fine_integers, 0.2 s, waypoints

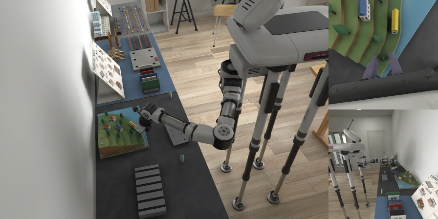R 765 85 72, 35 -25 -90, -61 -79 -2, 29. Base. Camera 637 1021 1084, -2 -74 -68, -99 10 -8
76510,8527,7243,27877,-9640,6415,2924,0,0,0

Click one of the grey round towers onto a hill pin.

74143,10469,9534,27583,-9931,6586,4624,-16,2,-1
